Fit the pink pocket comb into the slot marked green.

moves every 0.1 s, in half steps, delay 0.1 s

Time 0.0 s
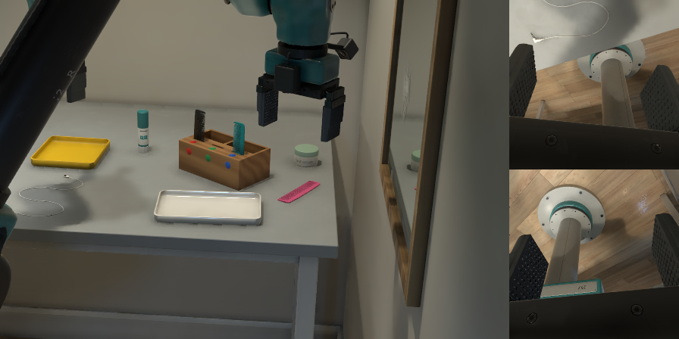C522 R519604539501600500584500445094 L411622624500600500583500444094

hold
R501500513
R501502534504500498496
R500508563505500496500
R501514586507500495494
R500524600509500494500
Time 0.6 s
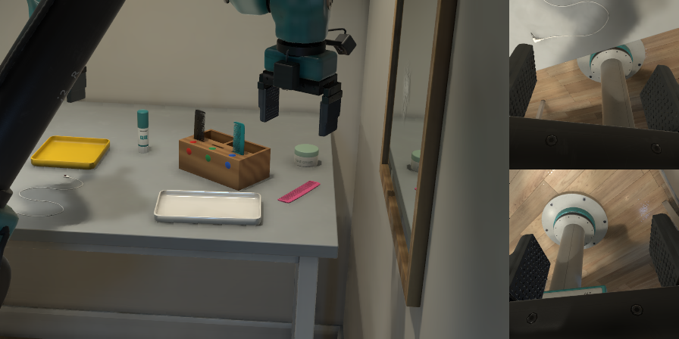C522 R519605549502600503584500445086 L411622624500600500583500444094

R500530601510502494496
R501536599510502494500
R501540597510500492496
R502546594510500492500
R500550591510500494497
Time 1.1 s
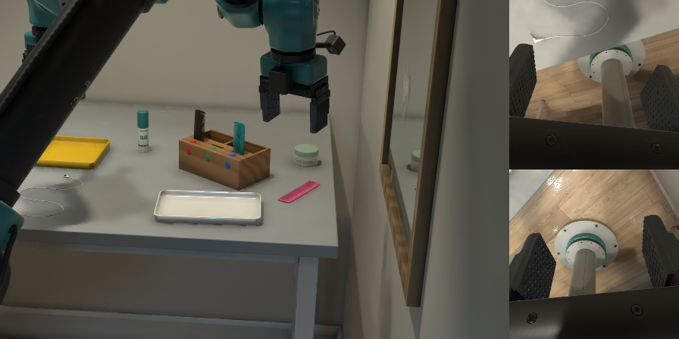C522 R519614575508599511583499444078 L411622624500600500583500444094

R502556590510500494500
R501558588510500494496
R502562584512500493500
R501566582512502493496
R501572577510502492500
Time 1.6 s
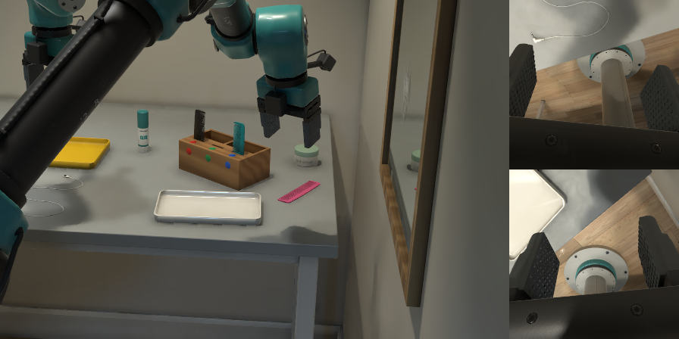C522 R520629599514597520583499444067 L411622624500600500583500444094

R500576574510500492496
R500578569510500494500
R502582564509500494496
R502588558509500494500
R501590551509500494497
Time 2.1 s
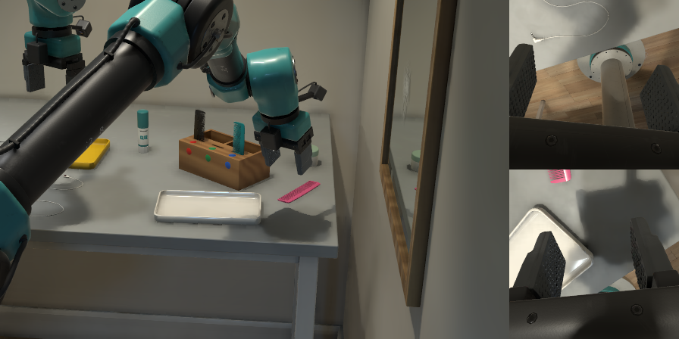C522 R520650618520594527583499444059 L411622624500600500583500444094

R501578540507500495500
R500564526
R501538513
R502516504
hold
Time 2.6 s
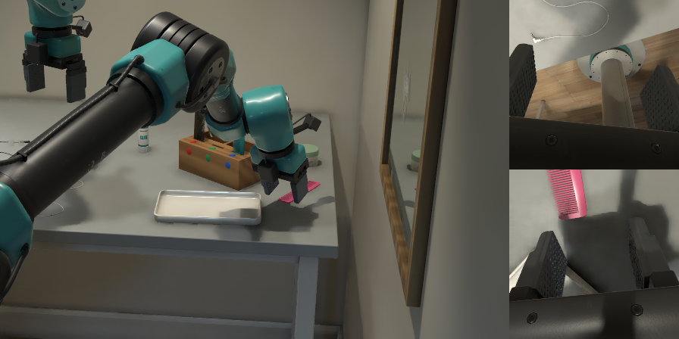C522 R520667626522593530583499444056 L411622624500600500583500444094

R500500500
R500500500500500500487
R503498514
R508494531502500499500
R510496546
R511500549504500498500
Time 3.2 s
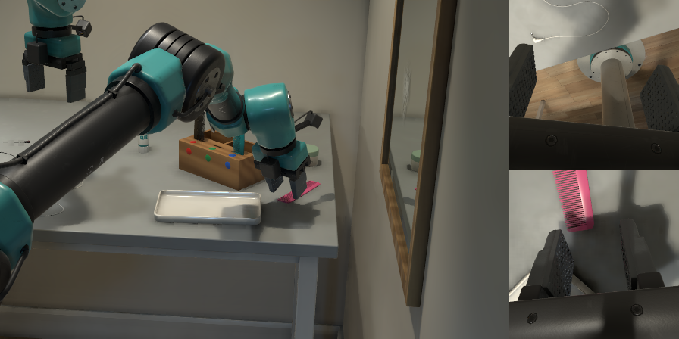C522 R521666630522592531582499443043 L411622624500600500583500444094

R510508546505500496500
R508520529
R502532514
R502528504
R501518502
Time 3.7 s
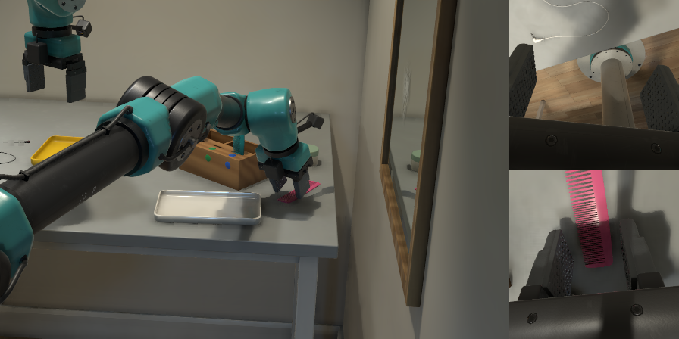C522 R523671638524591533582499443043 L412622624500600500583500444094

R501508502
hold
R500502500
hold
R500502500500500500497
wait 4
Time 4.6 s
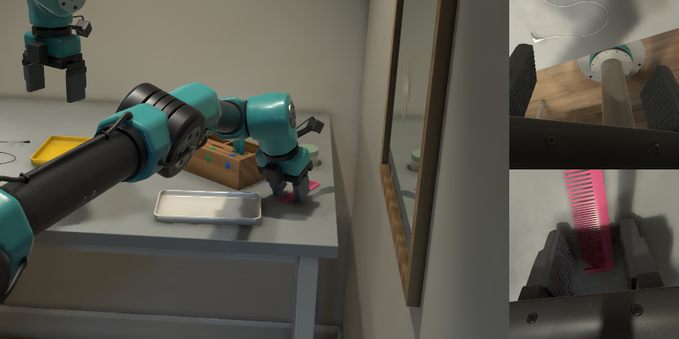C522 R523672638524591533582499443043 L411622624500600500583500444094

hold
R500502500500500500497
hold
R502502499500500500497
hold
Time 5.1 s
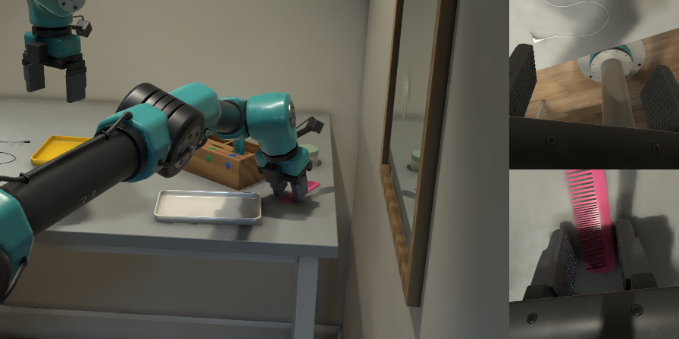C522 R523672639524591533582499443035 L411622624500600500583500444094

R502502499499500498497
hold
R502502499500500500497
hold
R502502499500500500497
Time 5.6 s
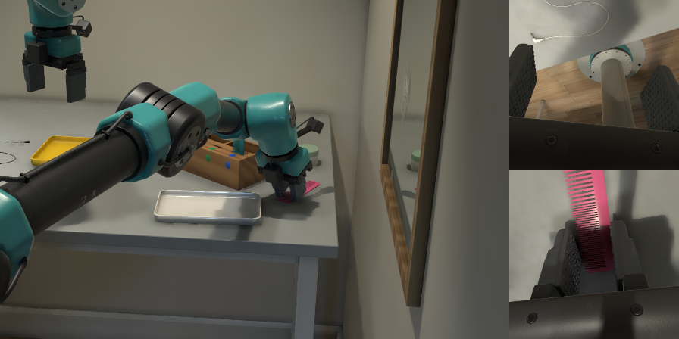C522 R523672638523591533582500443029 L412622624500600500583500444094

hold
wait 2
R500494500
R500484500
R500472500
R500468500
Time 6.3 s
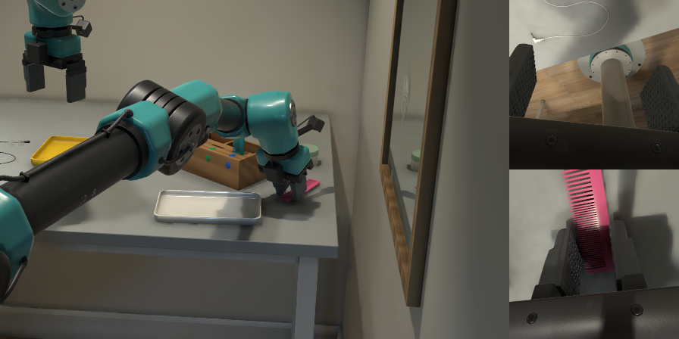C522 R523671638524591533582499443028 L411622624500600500583500444094

R501466502
R498472501
R500482500
hold
hold
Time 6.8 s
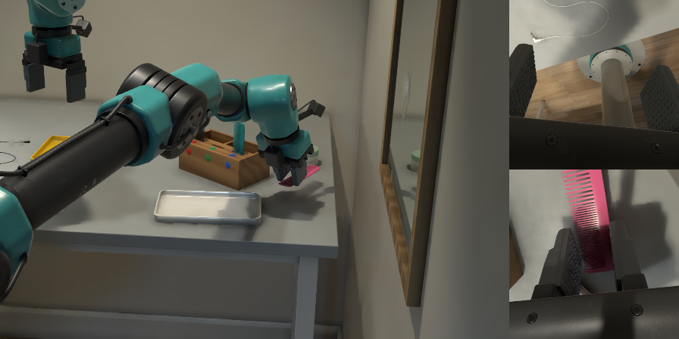C522 R523663638524591533583499443028 L411622624500600500583500444094

hold
R500476500494490491500
R497448499487480484500
R490416497478466472500
R483404496472454464500
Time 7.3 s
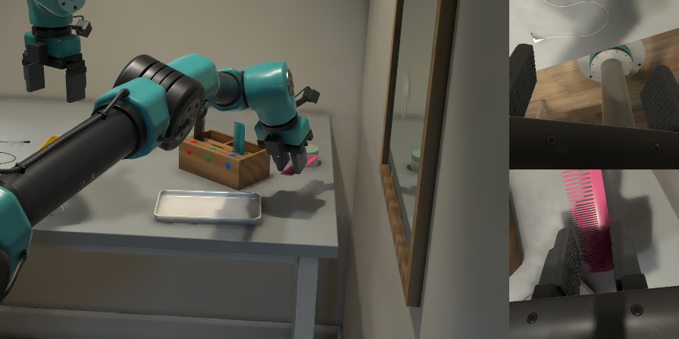C522 R522656638528591530587489453028 L411622624500600500583500444094

R475402497470448458500
R471414497467446457500
R465424499467446455500
R463432500467446457500
R461440501467446457500
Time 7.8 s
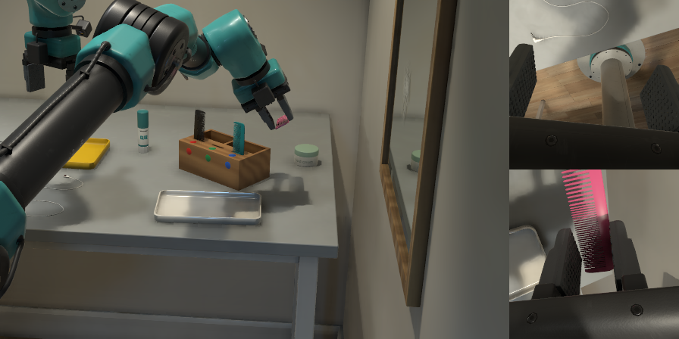C522 R515632637551583523584446508028 L411622624500600500583500444094

R458444502467446457500
R456452503467446457500
R455456506467446457500
R455462507467446457500
R454468508467446457500
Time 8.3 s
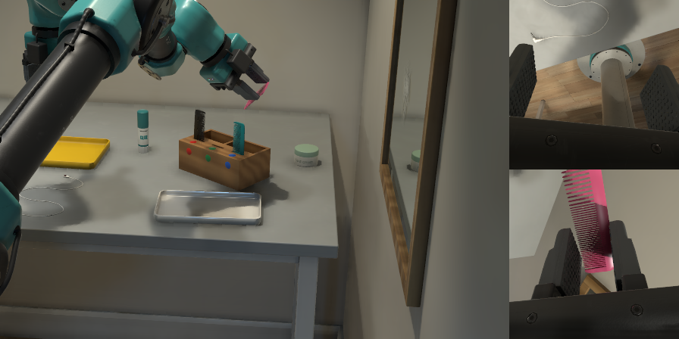C522 R503618638568566531539431561028 L411622624500600500583500444094

R454472510467448457500
R455476512468448459500
R454484514468446459500
R453490517467446457500
R455496523467446457500
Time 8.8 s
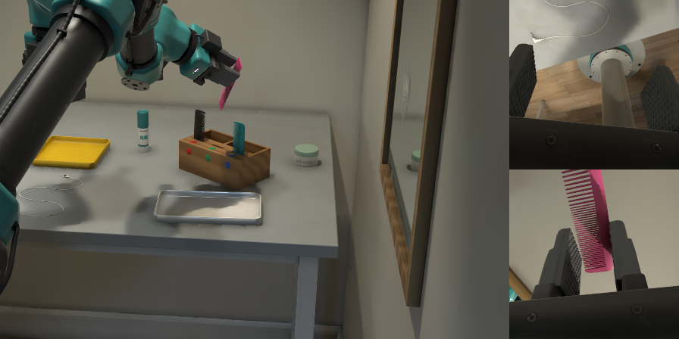C522 R490611642572549549476452584028 L411622624500600500583500444094

R457502526468444459500
R463516530468444459500
R470530538471448460500
R487558553480466473500
R506576562494486490500
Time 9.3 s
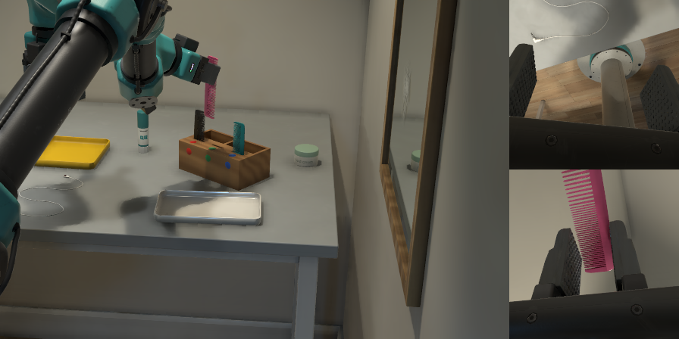C522 R480615650561540569426496568028 L411622624500600500583500444094

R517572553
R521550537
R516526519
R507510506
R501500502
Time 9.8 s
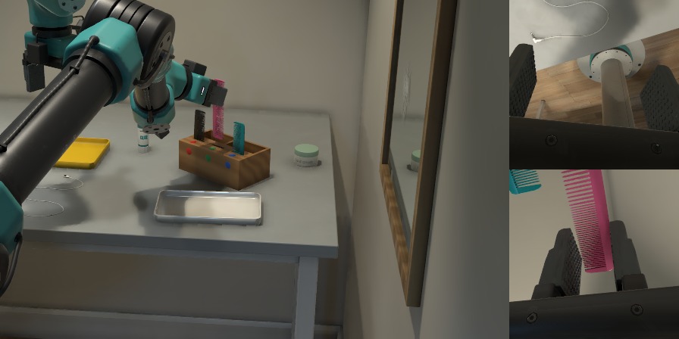C522 R483629661559540570424498565028 L412622624500600500583500444094

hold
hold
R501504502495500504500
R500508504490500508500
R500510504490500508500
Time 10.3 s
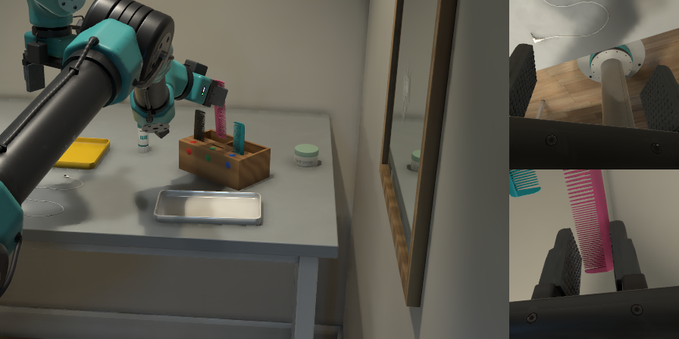C522 R483630661558543569424498565028 L411622624500600500583500444094

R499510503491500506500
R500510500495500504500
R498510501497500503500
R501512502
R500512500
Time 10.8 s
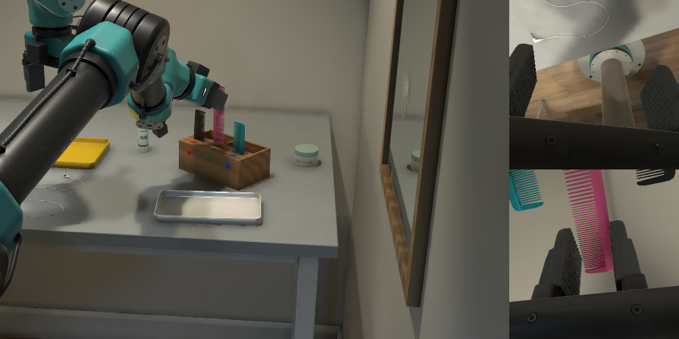C522 R483632662556549567424498565028 L411622624500600500583500444094

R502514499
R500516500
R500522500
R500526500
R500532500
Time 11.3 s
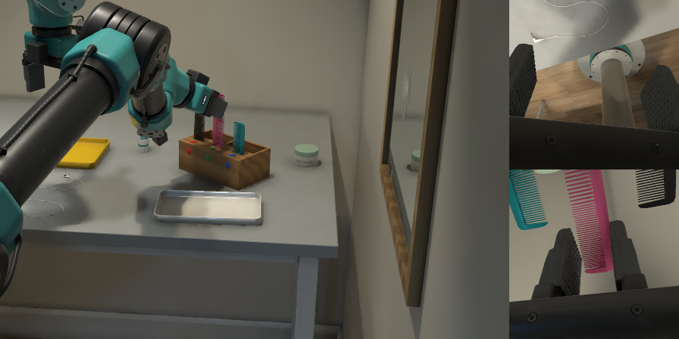C522 R483637662556549567424498565028 L411622624500600500583500444094

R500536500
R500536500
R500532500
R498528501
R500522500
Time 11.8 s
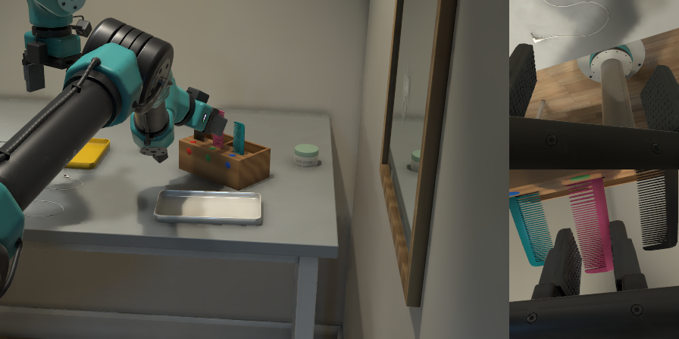C522 R483646662556549567424498565028 L411622624500600500583500444094

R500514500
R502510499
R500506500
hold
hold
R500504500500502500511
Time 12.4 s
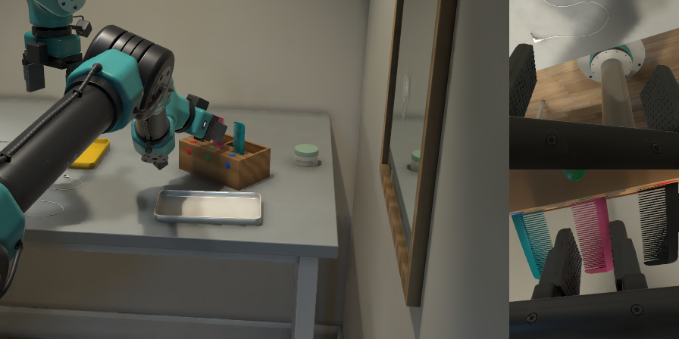C522 R483649662556549567424498565028 L411622624500600500583500444094

hold
hold
hold
R496498495
R490494487
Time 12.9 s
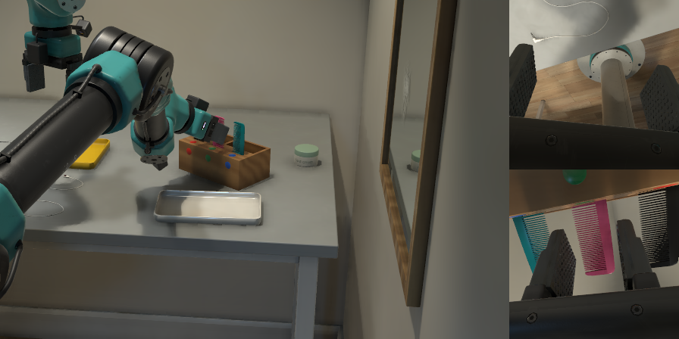C522 R483649662557549566425498566039 L411622624500600500583500444094

R479486476
R469474461
R462462455498500501540
R465454456498500501540
R467450462500500500540
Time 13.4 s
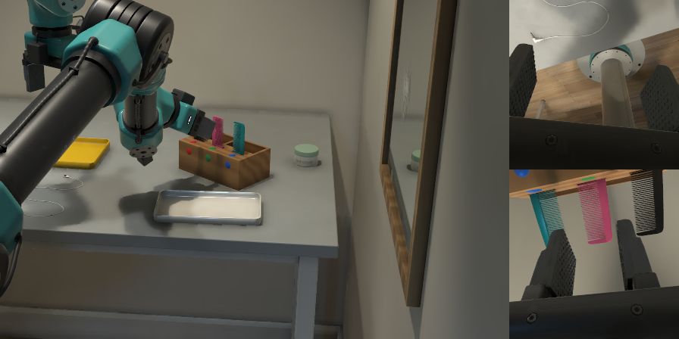C522 R476643653556549566425498566043 L411622624500600500583500444094

R470444465500500500540
R473448470500500500537
R483458479
R491474489498500501500
R496488495
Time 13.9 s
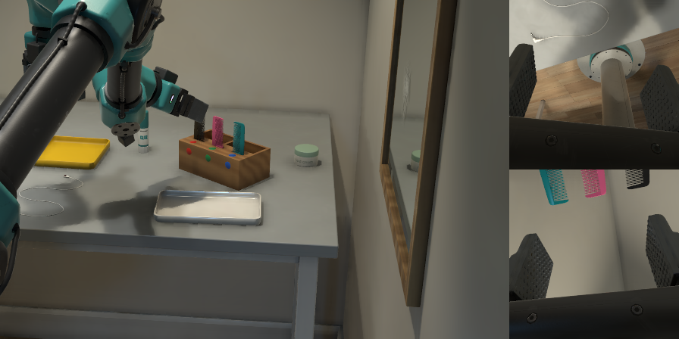C522 R469630645557549566425498566088 L411622624500600500583500444094

hold
R500500500
hold
hold
hold
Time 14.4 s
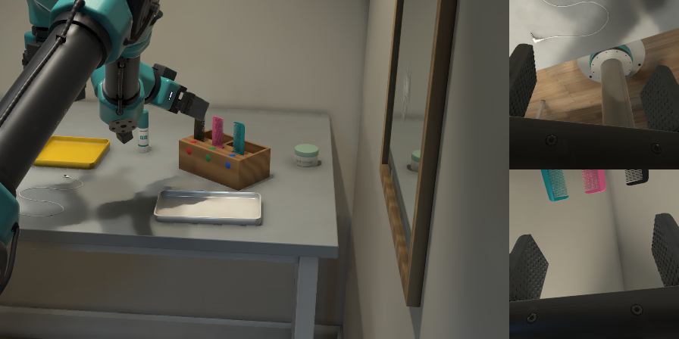C522 R469629644556550566425498566094 L411622624500600500583500444094

hold
hold
hold
hold
hold
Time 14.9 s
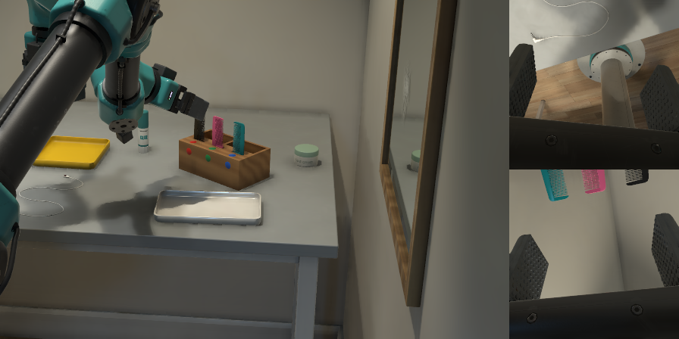C522 R469629644556549566425498566094 L411622624500600500583500444094

done
